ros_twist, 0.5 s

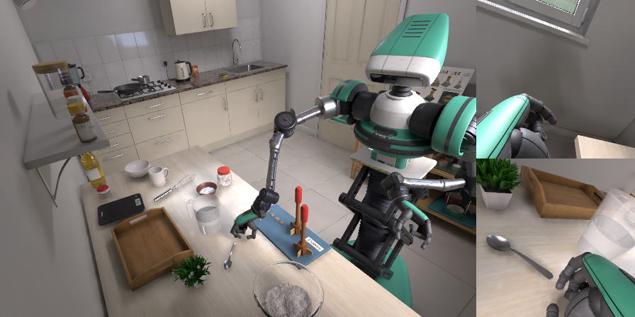R 637 -233 15, 16 15 -98, 67 -74 -1, 11, tips 18 28 107, 18 65 108, 6 43 74, -10 40 66, -22 39 60. L 296 239 141, 79 22 -57, 27 -96 -1, 38, tips 15 -10 124, 15 -83 125, 6 -43 74, -10 -40 66, -21 -39 60. Base. Camera 1086 430 855, -49 -72 -49, -79 60 -8

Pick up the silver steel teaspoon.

right_twist: {linear: {x: 0.076, y: -0.023, z: -0.001}, angular: {x: -0.01, y: -0.01, z: -0.08}}
right_gripper: {position: 0.011}
right_thumb: {thumb_x: 0.000, thumb_y: 0.000, thumb_z: 0.000}
right_index: {index_x: 0.000, index_y: 0.000, index_z: 0.000}
right_middle: {middle_x: 0.000, middle_y: 0.000, middle_z: 0.000}
right_ring: {ring_x: 0.000, ring_y: 0.000, ring_z: 0.000}
right_little: {little_x: 0.000, little_y: 0.000, little_z: 0.000}
left_twist: {linear: {x: 0.000, y: 0.000, z: 0.000}, angular: {x: 0.00, y: 0.00, z: 0.00}}
left_gripper: {position: 0.038}
left_thumb: {thumb_x: 0.000, thumb_y: 0.000, thumb_z: 0.000}
left_index: {index_x: 0.000, index_y: 0.000, index_z: 0.000}
left_middle: {middle_x: 0.000, middle_y: 0.000, middle_z: 0.000}
left_ring: {ring_x: 0.000, ring_y: 0.000, ring_z: 0.000}
left_little: {little_x: 0.000, little_y: 0.000, little_z: 0.000}
cmd_vel: {linear: {x: 0.000, y: 0.000}, angular: {z: 0.000}}
